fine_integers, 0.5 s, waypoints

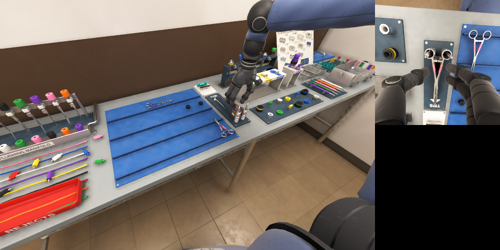R 675 -421 92, 0 0 -100, -20 98 0, 37, tips 0 -31 177, 15 29 178, -15 29 178. Base. Head -14 44. Camera 135 -27 537, 69 -17 -70, -24 -97 0
67471,-42124,9225,-3224,31210,15,3726,0,-3053,17661,1517,2921,17845,-1517,2925,17777,0,0,0,-2457,7705

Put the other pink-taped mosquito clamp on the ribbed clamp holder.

67535,-42089,7759,-3224,31211,14,3725,0,-3019,17658,1517,2932,17840,-1517,2936,17771,-1,2,0,-2437,7706
